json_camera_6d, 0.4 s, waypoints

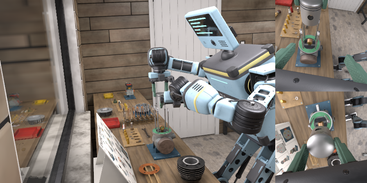R 125 13 1376, 7 98 21, 98 -11 18, 56. L 179 68 1263, 0 42 91, 100 -5 3, 110. Base. Camera 672, -6 -97 -23
{"right": {"position": [0.125, 0.013, 1.376], "rotation": [-0.202, -0.194, 0.960, 0.977, -0.108, 0.184], "gripper": 0.056}, "left": {"position": [0.179, 0.068, 1.263], "rotation": [-0.056, -0.905, 0.422, 0.998, -0.049, 0.026], "gripper": 0.110}, "base": [0.000, 0.000, 0.000]}

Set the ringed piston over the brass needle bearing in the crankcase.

{"right": {"position": [0.134, 0.120, 1.401], "rotation": [-0.185, -0.190, 0.964, 0.981, -0.098, 0.168], "gripper": 0.046}, "left": {"position": [0.179, 0.068, 1.263], "rotation": [-0.056, -0.905, 0.422, 0.998, -0.049, 0.026], "gripper": 0.110}, "base": [0.000, 0.000, 0.000]}
